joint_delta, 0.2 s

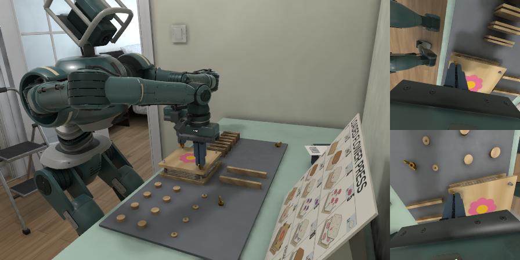R joints 103 23 -107 92 -78 78 -24, 476 -71 842, 1 0 -100, -100 -1 -1, 3. L joints 81 27 -79 120 86 -100 1, 345 58 848, 0 0 -100, 100 0 0, 3. Torso joints 270. Base. Camera 818 -813 1232, -41 85 -33, 91 42 -4

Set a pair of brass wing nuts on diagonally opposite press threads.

R497496498495501502498497 L495501495498494504497497 T499
